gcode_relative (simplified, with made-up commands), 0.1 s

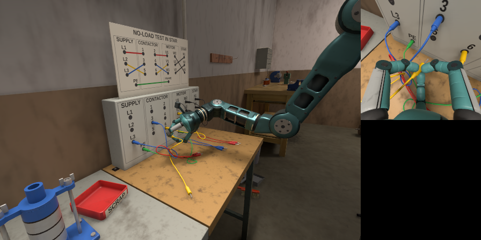R 642 119 109, 73 32 -60, 13 -93 -34, 9, tips 0 -13 136, 9 5 135, -13 7 136. Base. Camera 194 667 381, 55 -79 -27, -82 -57 -4

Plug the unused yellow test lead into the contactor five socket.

G91 G1 X11.2 Y1.7 Z-0.5 A2.0 B-0.8 C3.2 S0.0
M100 (index) 0.9 1.1 0.9
